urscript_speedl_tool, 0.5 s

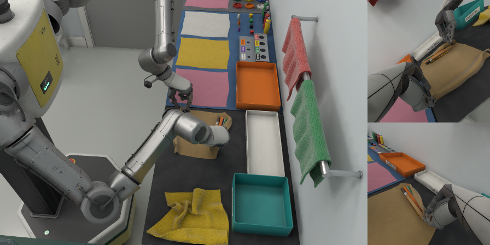R 99 986 734, -12 95 28, 97 5 22, 0, tips 17 43 133, 19 58 134, 7 48 68, -11 46 60. L -12 995 923, 2 100 0, -98 2 19, 12, tips 15 -31 134, 16 -70 136, 7 -47 80, -10 -43 71. Base. Camera 1036, 0 77 64, 100 0 0

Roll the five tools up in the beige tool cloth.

speedl(in_tool([-0.005, 0.014, -0.012, 0.00, 0.00, 0.00]), a=5) # right
rq_move(255) # right
set_thumb([0.000, 0.000, 0.000]) # right
set_index([0.000, 0.000, 0.000]) # right
set_middle([0.000, 0.000, 0.000]) # right
set_ring([0.000, 0.000, 0.000]) # right
speedl(in_tool([0.004, -0.102, -0.057, 0.00, 0.01, 0.01]), a=5) # left
rq_move(208) # left
set_thumb([-0.001, 0.007, 0.000]) # left
set_index([0.001, -0.007, 0.000]) # left
set_middle([0.000, 0.000, 0.000]) # left
set_ring([0.000, 0.000, 0.000]) # left
set_base([0.000, 0.000, 0.000])
